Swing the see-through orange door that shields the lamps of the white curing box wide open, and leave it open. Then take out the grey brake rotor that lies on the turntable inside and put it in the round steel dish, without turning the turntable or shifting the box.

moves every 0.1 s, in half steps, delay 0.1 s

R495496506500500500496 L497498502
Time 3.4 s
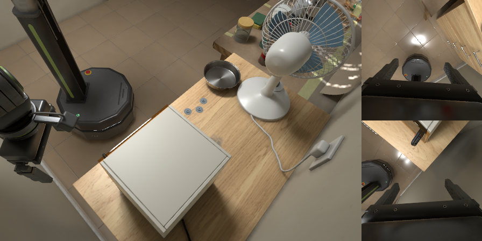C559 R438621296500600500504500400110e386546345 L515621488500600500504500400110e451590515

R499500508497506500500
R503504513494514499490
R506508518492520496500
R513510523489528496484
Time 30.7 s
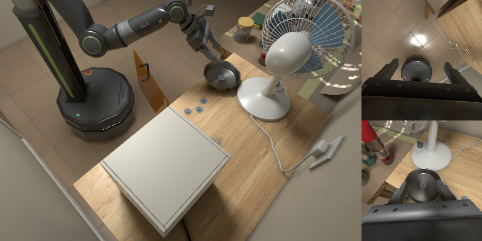C559 R542643405573567487483500402070e434633404 L515641488500600500504500400110e451610515

done
